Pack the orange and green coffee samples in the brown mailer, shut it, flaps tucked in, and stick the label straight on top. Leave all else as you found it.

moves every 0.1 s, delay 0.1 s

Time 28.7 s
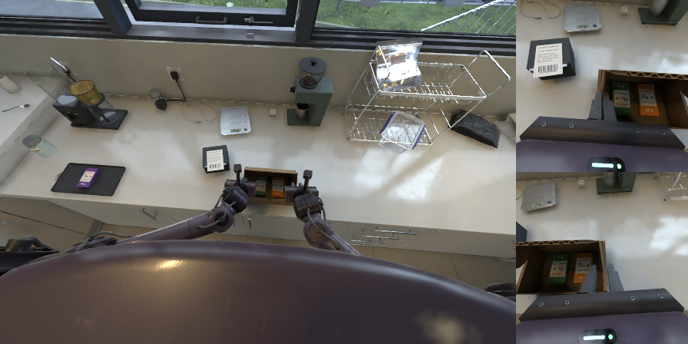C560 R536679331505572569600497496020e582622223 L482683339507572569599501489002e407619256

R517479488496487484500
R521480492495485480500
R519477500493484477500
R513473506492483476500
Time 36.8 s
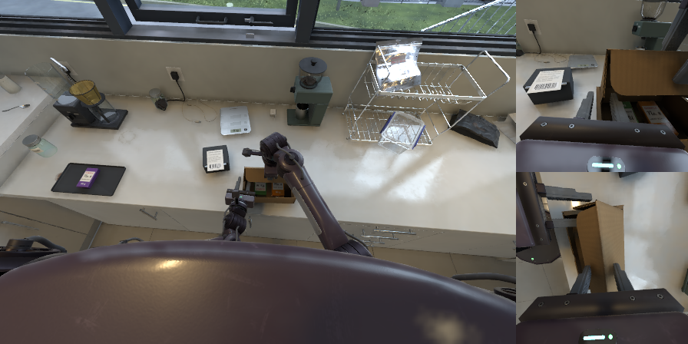C560 R509674343501599514507486599041e548624254 L482688344511527596599504487030e420624254

L492495480500501505500
L489496482500502512500
L486498490500502518500
L485500497500503523500
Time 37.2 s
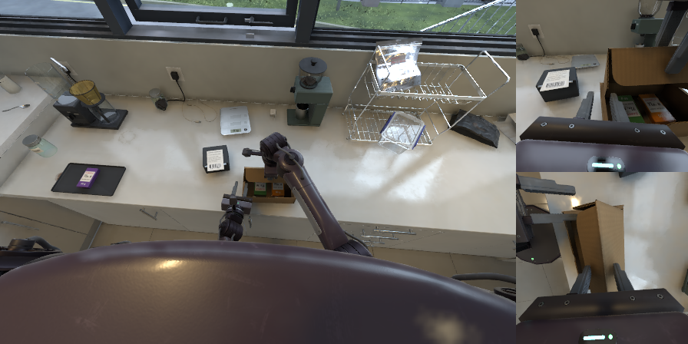C560 R509674343501599514507486599041e548624254 L478686336511528595598512485030e414623252

L484501500500503526500
L482501500500503528500e495497508
R501504497502500500500 L482501501500504529500e495496509
R501506495505500500500 L482501502500504528500e497497507
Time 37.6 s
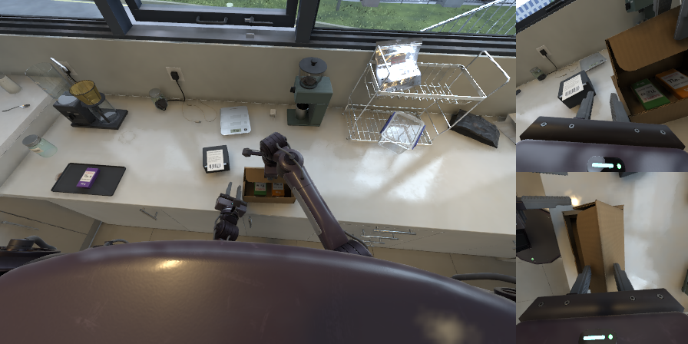C560 R509674343501599514507486599041e548624254 L471686336503531595585549481030e411621254

R501509492509500500500 L480503505500503528500e499498507
R501511491512500500500 L479505510500503529500
R501513490513500499500 L478509515500503528500
R501513491514500499500 L477511521500503528500
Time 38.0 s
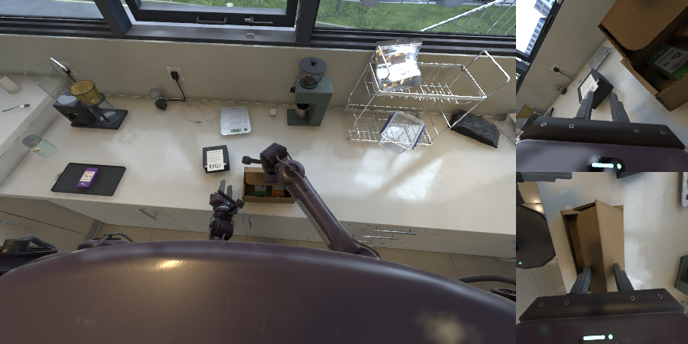C560 R509677340501596526507474596041e556626249 L462688338495531595555581477030e411620257

R501514491514500499500e534495498 L477511522499503526500
R500515492514500500500e531492503 L479510521499503523500
R500515492514500500500e529489510 L483508521500502519500
R501515493514500499500e522489514 L487506522500502514500
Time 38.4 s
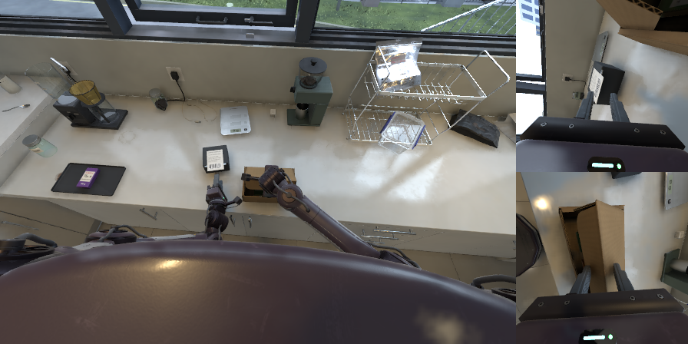C560 R508682337502589546507454588042e572623249 L451693348488528595517595475030e413620262

R501515493514500499500 L492505521499501508500
R501514494513500500500 L494502520
R501510496510500500500 L497501517500500500500
R502507497507500499500 L498500515
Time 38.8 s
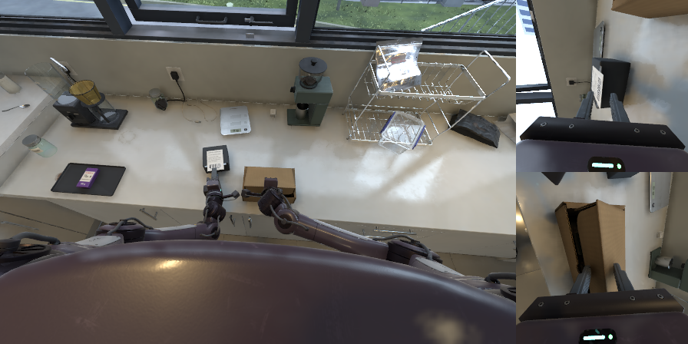C560 R508688334503577564506436577042e578619254 L447695358486526595504597474030e417620265

L499500509
R501501498501500500500
hold
L501499499
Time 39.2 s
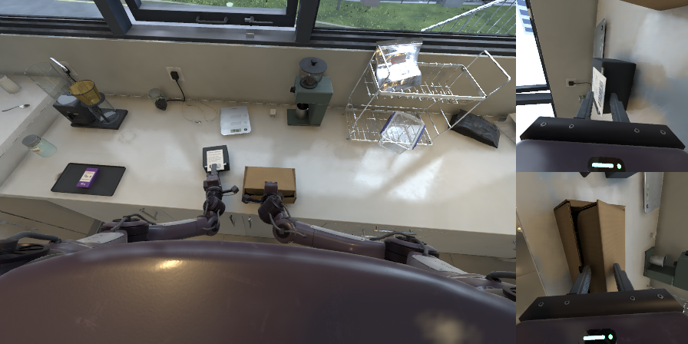C560 R508690333503572569506431572042e578619255 L446696362486526596504597474030e419620267

R501500499500500500503 L500499499500500500470
R500501499497500500500 L500499500
R500501498494500500500 L500499501500499500500
R500501497490499500500
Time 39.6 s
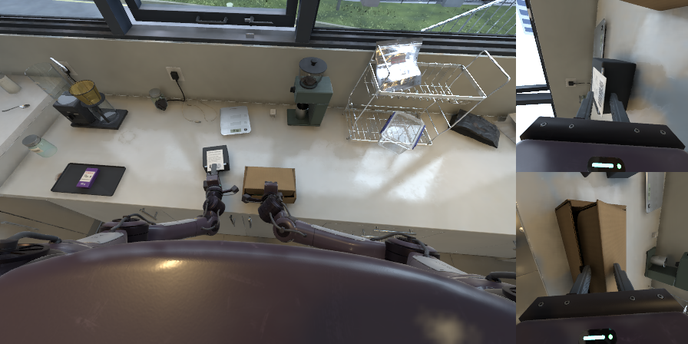C560 R508690333503574567506433574042e578619255 L446696363486526595504597474030e419620267

R500501497486499500500
R501501497483499500500
R500503496480500500500
R500505496477500501500
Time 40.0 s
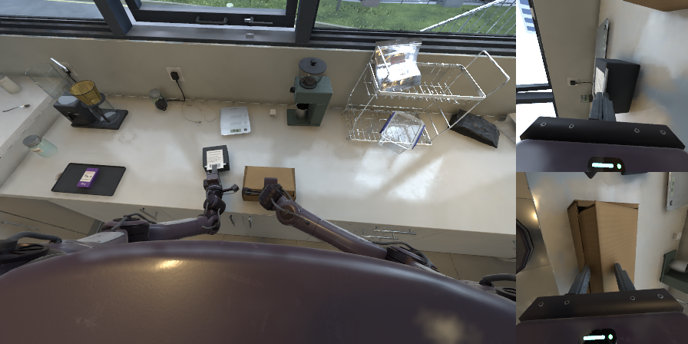C560 R508691333502587549505451587045e576622251 L446694364485525596504597476000e419620268

R500506497477500501500
R501507497478500501500 L500502497
R500507497480500501500 L500497496
R500507497485500501500 L501490495
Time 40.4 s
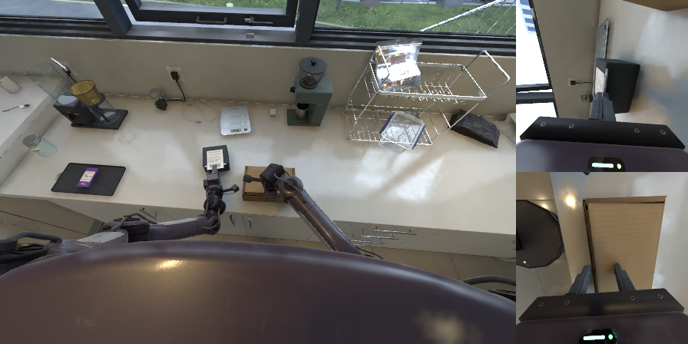C560 R508693331501599516505484599045e558626246 L446694363485525596504597475000e420620267

R500506497489500500500 L501482493
R501506497493500500500 L502479491e482491503
R500508498496500500500 L503479492
R501507499 L507480491500502500500
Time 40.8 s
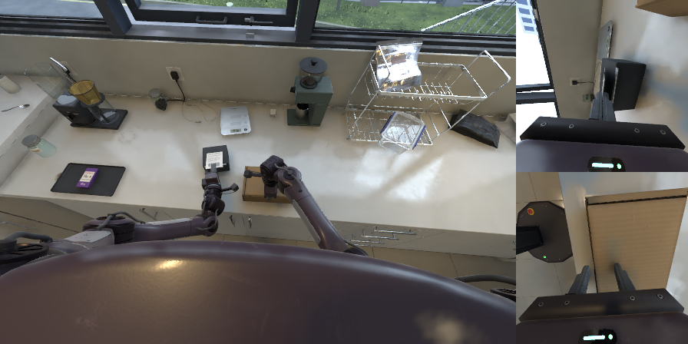C560 R508697330500600501505499600045e548625250 L447687360485526595504596474000e412617267

L511482487500503500500
R501495499 L515486483501504500500
R501486500 L520491479501505500500
R501476510504500500500 L523493476501506500500
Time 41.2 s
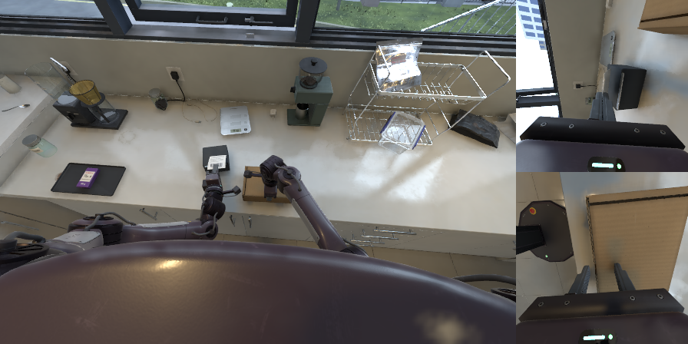C560 R508696330501600500505500600045e548625251 L452680354490526596503597474000e407614266

R501472521508500500500 L524495475500506500500
R502475531512500500500 L523496477500506500500
R503481538515500499500 L522496479501506500500
R504484540515500499500 L519496482501505500500
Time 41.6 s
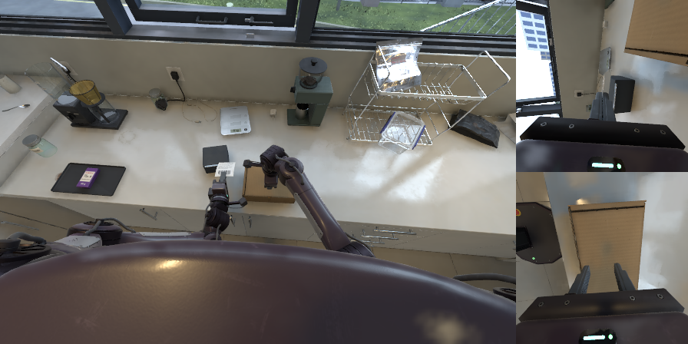C560 R509685341501599514505486599045e550625253 L462678344499526596500596474000e406615264

R503485537514500500500 L515498484500504500500e501503493
R502488528511500500500 L511498487500503500500e501504490
R502491518508500500500 L508498491e501503492
R501495509 L505498495500501500500e501502496
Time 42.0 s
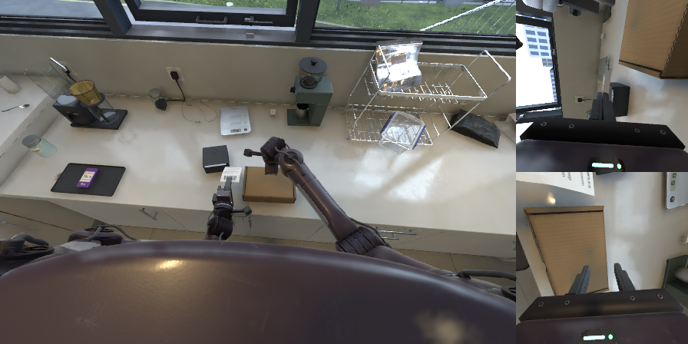C560 R510680356502595532505468595045e555622260 L468678338504526596499597474000e406617260

hold
L500500499
R500499499
R500499499501500500469
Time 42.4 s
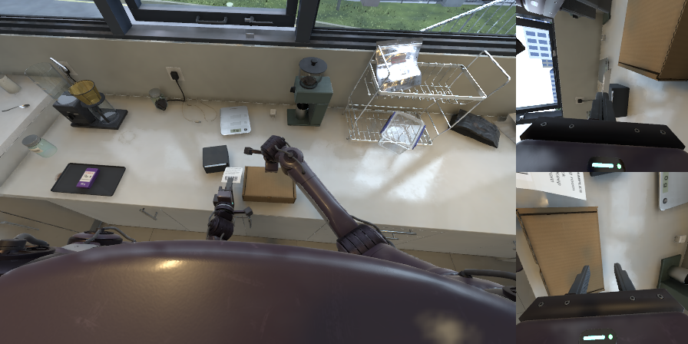C560 R510679357502594534505466594045e556621262 L468677337505526596499597474000e406617259

L509500498
R501499498500500500500 L519500498
L530500498e523512494
L540502497e532515492
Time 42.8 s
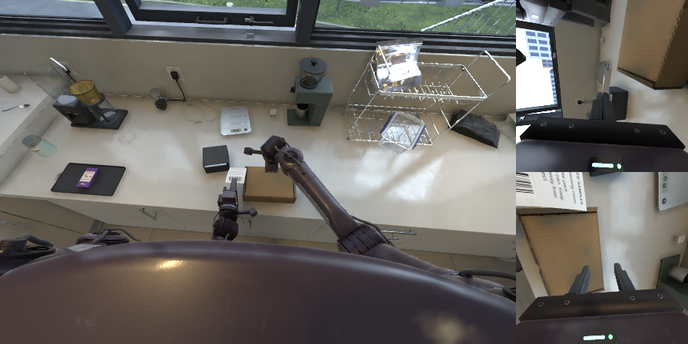C560 R510679357502594534505466594041e556621262 L474678337505526596499597474000e410619259

L546502496
L547502497
L548502497
L547503496
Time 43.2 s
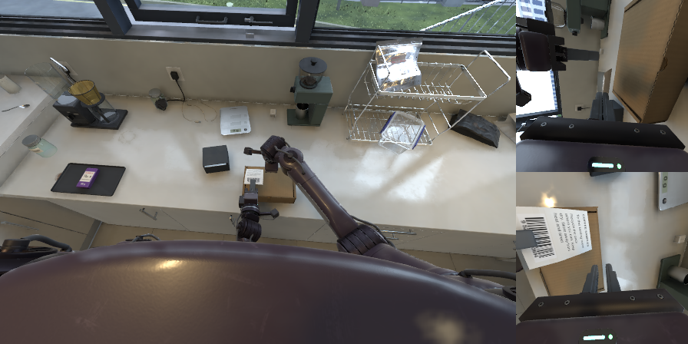C560 R509679357502594534505466594014e556621262 L494679336505526596499597474000e425625256

L536510497
R500500499 L523518498
R500507499 L511520498
R500516499 L503519498
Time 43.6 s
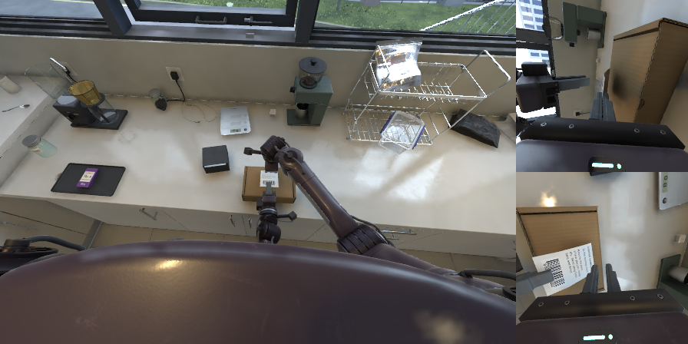C560 R509679357502594534505466594014e556621262 L508685336505526596499597474000e443627255

R500523499 L500517499
R499526500 L499514499
R499523500 L499508499
R500518499 L500503499
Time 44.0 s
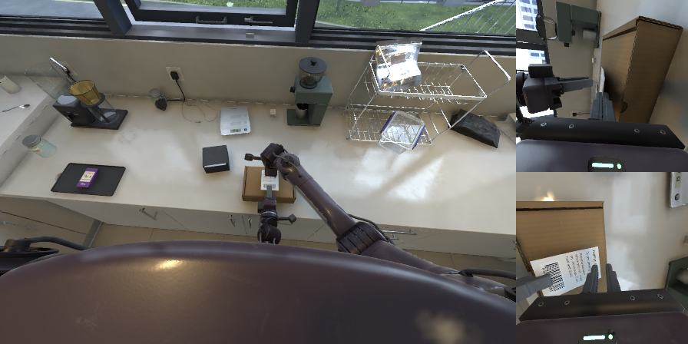C560 R509690358502594534505466594014e555620263 L508692335505526596499597474000e451626253

R500514498
R500511498
R500506499
hold
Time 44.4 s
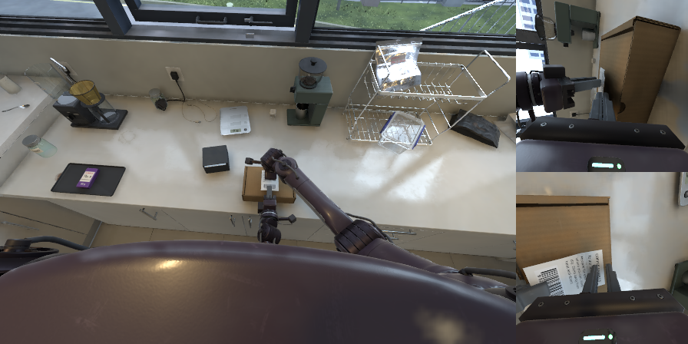C560 R509695358502594534505465594013e554620265 L508692336505526596499597474000e452626253

hold
L499499499500500500510
L499499499500500500509
hold
hold
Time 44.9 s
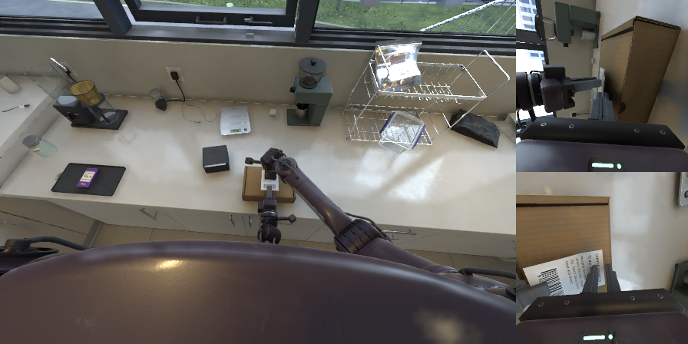C560 R509695358502594534505466594014e554620265 L508692336505526596499597474004e452626253

L499499495
L499498485
R500500498 L496497476e489503494
R500491495 L489495470e481503491
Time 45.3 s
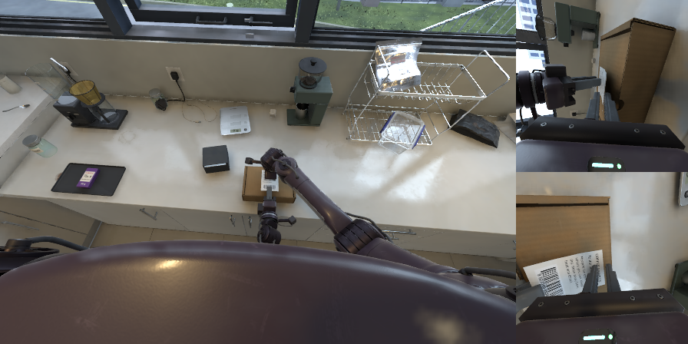C560 R509695358502594534505466594014e554620265 L508692333505526596499596474008e451626252

R499486488 L479492471e470504484
R498492478 L466487479e457502479
R498504475 L457484487e450498478
R499511485 L455484491e452494477
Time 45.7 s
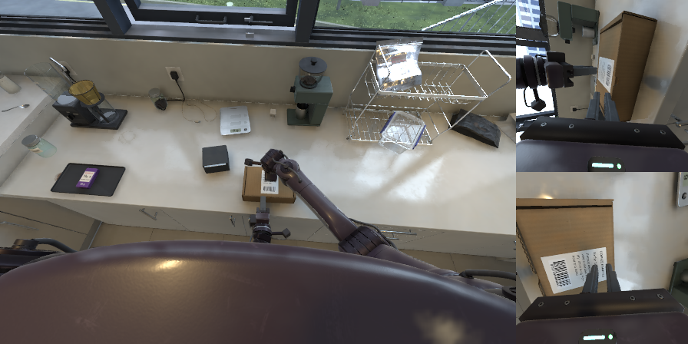C561 R509692352502594534505466594014e557622259 L499689321505527596499596473008e437628245

R499512496 L460487494e460492482
R500507501 L470490497
R500500499 L482494498501500500500
R500490495 L492497499
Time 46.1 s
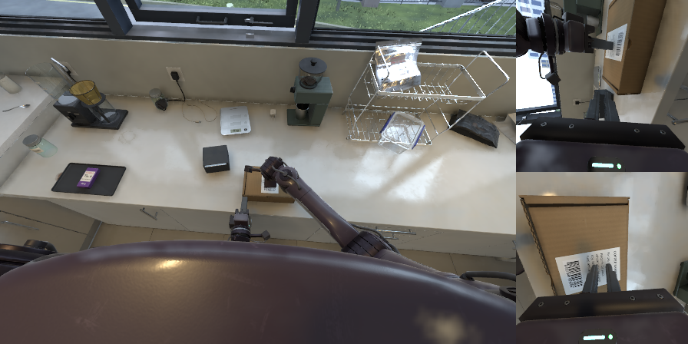C560 R509696350502594534505466594014e559623259 L482683319505526596499596474008e419625238

R500485487
R500492476
R499504472
R500512484
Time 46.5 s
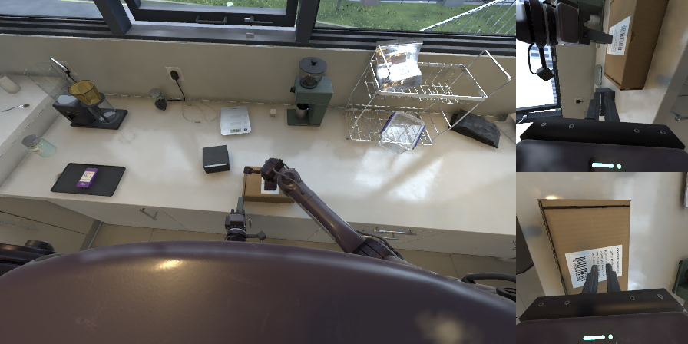C560 R509692343502594534505466594014e562624253 L480682318505526596499597474008e417624237

R500513496
R500508501
hold
hold
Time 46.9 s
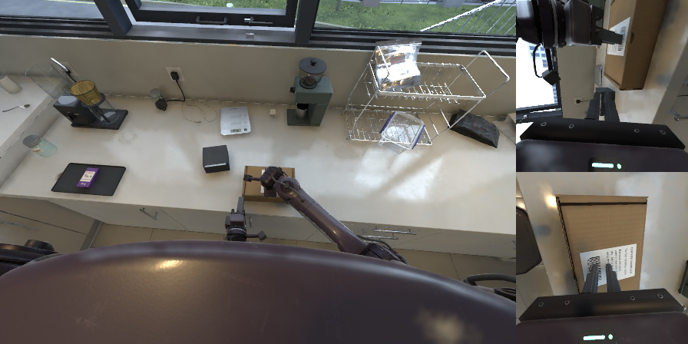C560 R509696340502594534505466594014e563624253 L480682319505526596499597474008e417625238

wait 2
L499500500
hold
L500500500
L500500500
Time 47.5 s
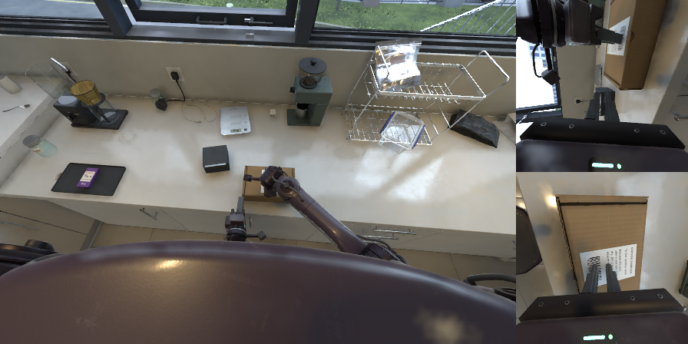C560 R509696340502594534505466594014e563624253 L480682319505526596499597474008e417625238

hold
R500502500500500500536 L500500500500500500540
R500495500 L500500500500500500540
R500486500 L500499499500500500540
R507476496e505502489 L500499498500500500540
R516471489
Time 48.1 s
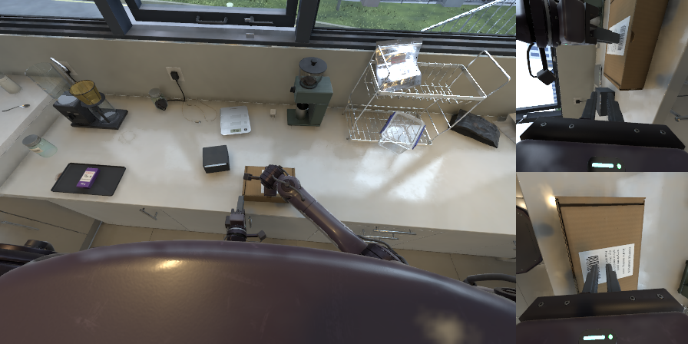C560 R509693340502594534505466594014e563624252 L480682319505526596499597474025e417624237

R525473484
R532477482
R534480482
R531482483
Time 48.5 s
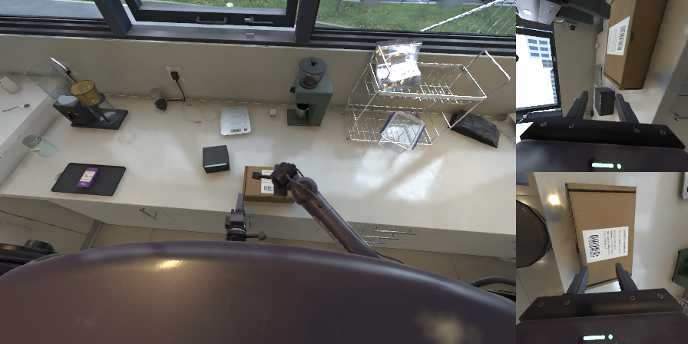C560 R519682334502594534505466594050e569626241 L480683318505526596499597474051e417624238

R524486487
R516490491
R509494494
hold
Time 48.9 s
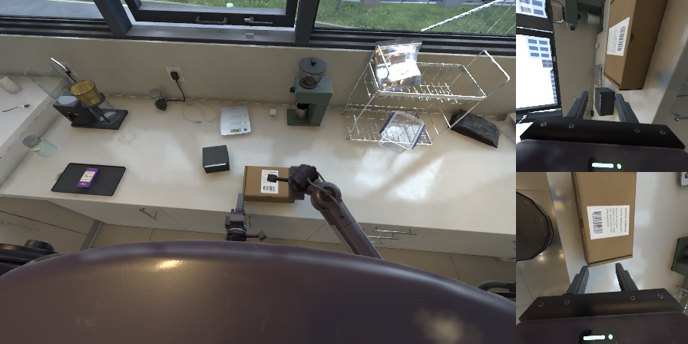C560 R530675329502594534505466594050e571626231 L480683319505526596499597474051e417625238

hold
hold
hold
R499500499 L500499499
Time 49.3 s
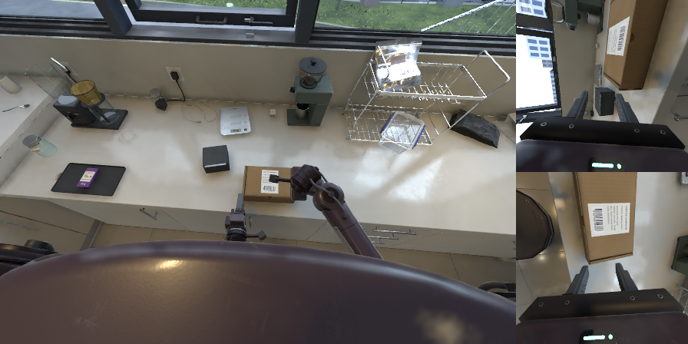C560 R531675328502594534505466594050e571626230 L480683319505526596499597474051e417625238

hold
R499500499
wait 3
L500499498
hold
hold
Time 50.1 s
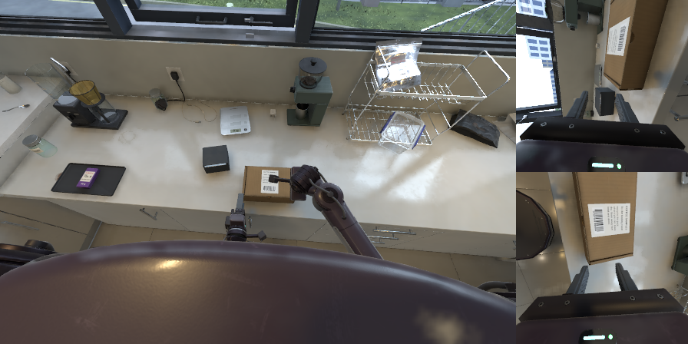C560 R530675328502594534505466594050e572626230 L480682318505526596499597474051e417624238

hold
hold
hold
hold
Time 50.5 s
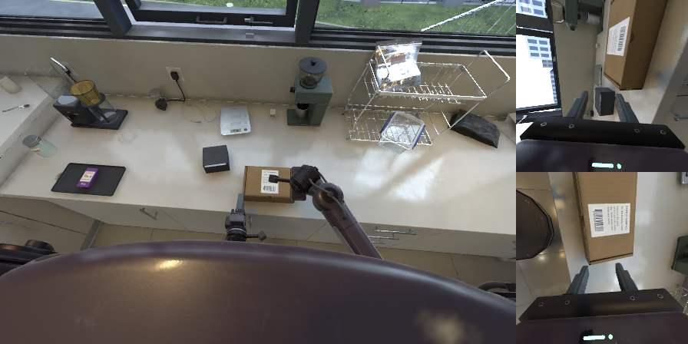C560 R530675328502594534505466594050e572626230 L480682318505526596499597474051e417624238

hold
hold
hold
hold
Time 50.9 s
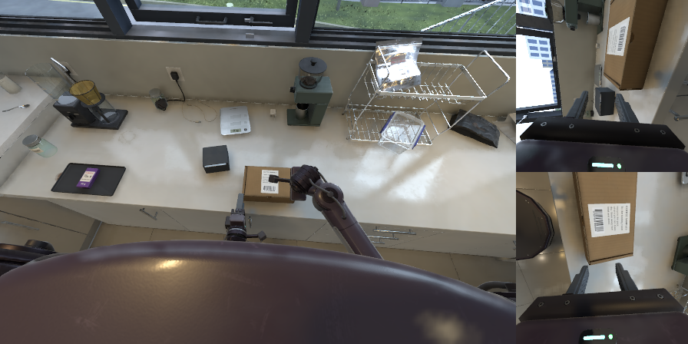C560 R530675328502594534505466594050e572626230 L480682318505526596499597474051e417624238

done
